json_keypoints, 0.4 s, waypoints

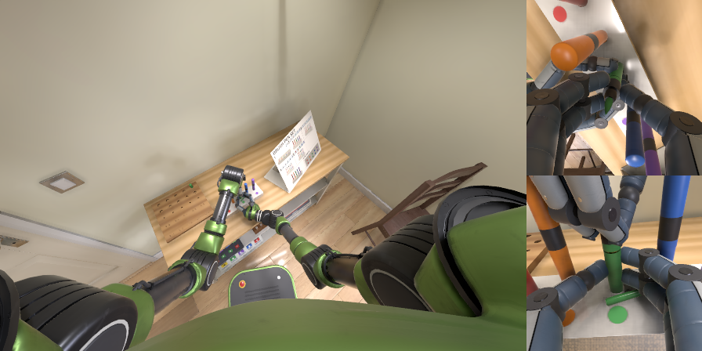R 542 49 64, 88 46 -11, 46 -89 0, 8, tips 0 -13 144, 12 12 146, -12 12 146. L 550 50 111, -10 3 -99, 99 -11 -10, 8, tips 0 14 146, 12 -13 147, -12 -11 147. Base. Camera 103 -10 939, 53 -8 -84, -15 -99 0
{"right": {"points": [436.7, -6.5, 77.6, 536.1, 60.9, 64.5, 548.8, 36.5, 64.5], "thumb": [0.0, -12.8, 144.4], "index": [11.5, 11.9, 146.3], "middle": [-11.5, 11.9, 146.2]}, "left": {"points": [562.0, 46.3, 230.3, 564.0, 48.1, 109.5, 535.9, 51.3, 112.4], "thumb": [0.0, 13.5, 145.6], "index": [11.5, -12.8, 146.6], "middle": [-11.5, -11.1, 146.6]}, "base": [0.0, 0.0, 0.000]}

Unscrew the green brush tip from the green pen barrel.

{"right": {"points": [436.4, -6.8, 77.7, 537.5, 57.3, 64.5, 546.7, 39.6, 64.5], "thumb": [0.0, 10.1, 132.5], "index": [11.5, -7.3, 137.2], "middle": [-11.5, -9.2, 135.2]}, "left": {"points": [560.8, 54.3, 230.1, 559.0, 54.5, 109.7, 540.0, 48.4, 111.7], "thumb": [0.0, 5.9, 141.5], "index": [11.5, -5.8, 143.6], "middle": [-11.5, -5.1, 143.6]}, "base": [-0.1, -0.2, 0.000]}
